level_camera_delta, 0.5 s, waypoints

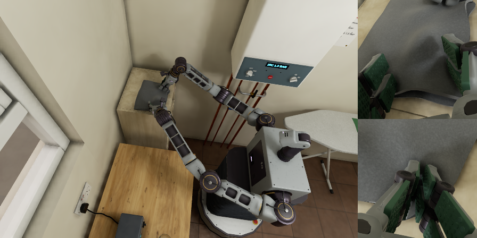R -26 997 957, -45 89 2, 5 1 100, 7. L -62 995 798, -24 52 82, 96 1 27, 71. Camera 2050, 7 82 57, 100 -8 0

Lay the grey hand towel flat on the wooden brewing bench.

R499505500500500499498 L498504501499500499485
